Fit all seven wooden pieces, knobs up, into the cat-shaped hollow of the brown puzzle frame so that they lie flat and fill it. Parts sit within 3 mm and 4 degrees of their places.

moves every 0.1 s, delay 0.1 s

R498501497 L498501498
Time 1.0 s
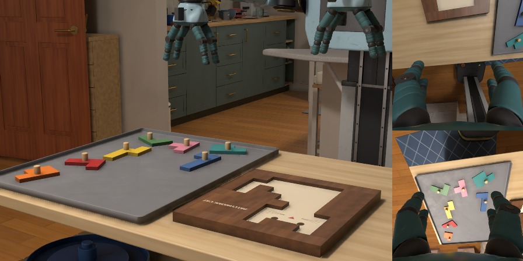C513 R497541622498600500576502435112t519434631i519566631m481566631r481434631e500498692 L580532562501600498424502565112t519566631i519434631m481434631r481566631e650488567

B504499496
B514495486
B526489474
B536485463
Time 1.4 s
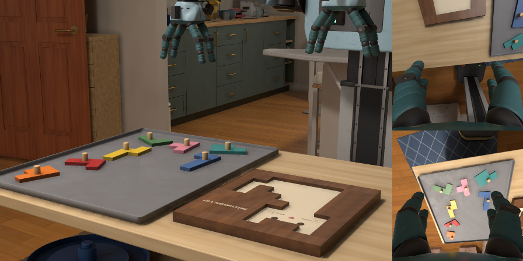C513 R493540623498600500574502433112t519434631i519566631m481566631r481434631e498498692 L574531561500600498426501567112t519566631i519434631m481434631r481566631e646488565

B542482456
B548481449
B546481453
R514493496 B535486465
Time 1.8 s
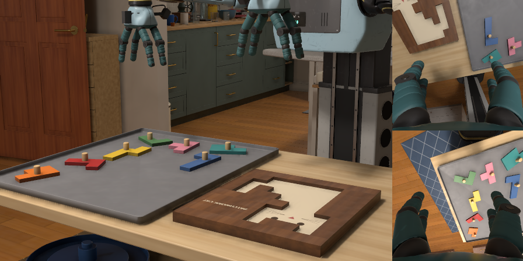C513 R462543633500600500564500423112t519434631i519566631m481566631r481434631e483497700 L535532560501600498436503577112t519566631i519434631m481434631r481566631e616489554

L510498500 B522491477
L503499504 B508497488
R501501503
hold
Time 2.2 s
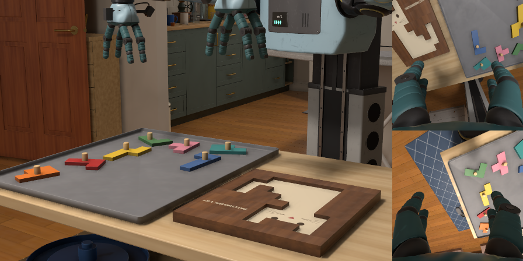C513 R453542638499600501559501420112t519434631i519566631m481566631r481434631e473496707 L521532561501600498441502580112t519566631i519434631m481434631r481566631e598488549

hold
hold
hold
hold
